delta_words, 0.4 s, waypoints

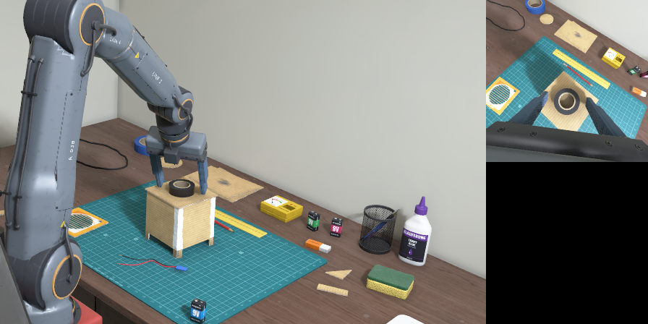R -81 781 1676, 10 89 44, 98 0 -22, 95. Camera 937, 3 39 92, 100 -8 0

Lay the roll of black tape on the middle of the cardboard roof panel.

R left 2 up 38 near 8
